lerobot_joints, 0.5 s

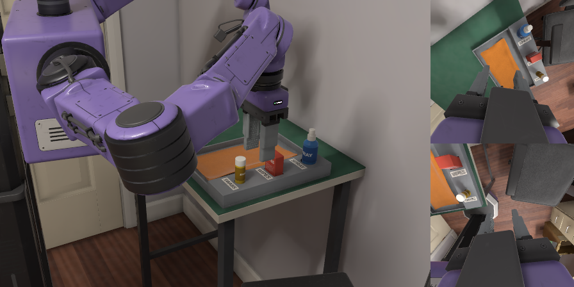R joints 112 80 82 129 -36 -122 80, 379 -291 961, 0 0 -100, 21 -98 0, 42. L joints 117 17 75 92 -46 -89 70, 503 -19 980, 18 -9 -98, -47 -88 0, 55. Torso joints 673. Base. Camera 69 -1037 1382, 26 85 -46, 96 -29 0
{"right_j1.pos": 112.3, "right_j2.pos": 79.7, "right_j3.pos": 82.1, "right_j4.pos": 129.4, "right_j5.pos": -35.8, "right_j6.pos": -122.0, "right_j7.pos": 80.1, "right_grip.pos": 44, "left_j1.pos": 117.2, "left_j2.pos": 17.2, "left_j3.pos": 74.7, "left_j4.pos": 92.3, "left_j5.pos": -46.1, "left_j6.pos": -88.8, "left_j7.pos": 69.6, "left_grip.pos": 59, "t1.pos": 673.3, "forward.pos": 0.0, "left.pos": 0.0, "turn_left.pos": 0.0}

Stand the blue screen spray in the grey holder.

{"done": true}
